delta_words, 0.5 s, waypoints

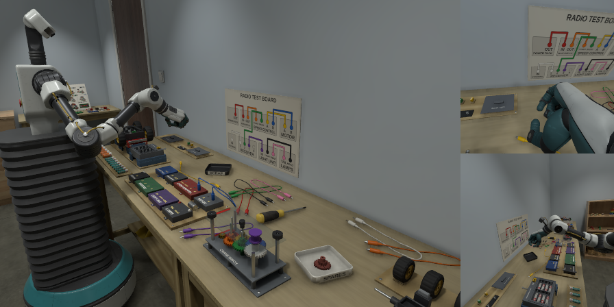R -262 328 1456, -7 86 51, 99 0 13, 8, tips 18 31 107, 18 63 108, 6 43 74, -10 40 66, -22 39 60. Base. Camera 533, -1 31 95, 100 3 0

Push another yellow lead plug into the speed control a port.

R right 2 down 162 near 1 tipaway 0 open 1t500500500i500501500m500500500r500500500l500500500
